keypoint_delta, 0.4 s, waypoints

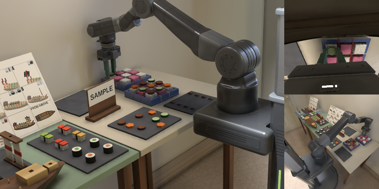R -195 743 2111, 0 100 0, 67 0 74, 30. Base. Camera 800, -2 38 93, 100 6 0

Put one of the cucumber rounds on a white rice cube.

R500495500494501495505501506 B500500500
